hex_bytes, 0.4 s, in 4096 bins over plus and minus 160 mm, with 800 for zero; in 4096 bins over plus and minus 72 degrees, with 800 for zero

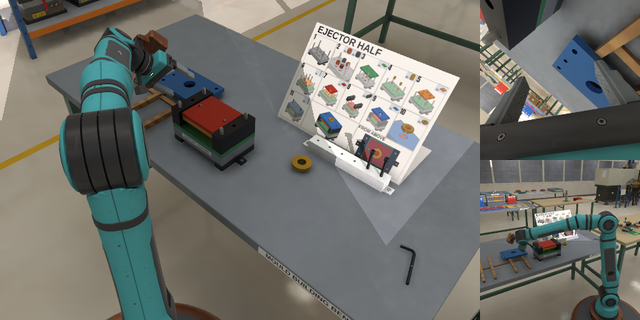R -176 683 1045, 67 69 30, -73 68 7, 84. Base. Camera 793, 0 69 72, 100 -1 0

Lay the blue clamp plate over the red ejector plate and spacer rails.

70390B8678E370E6CF3D0800800800
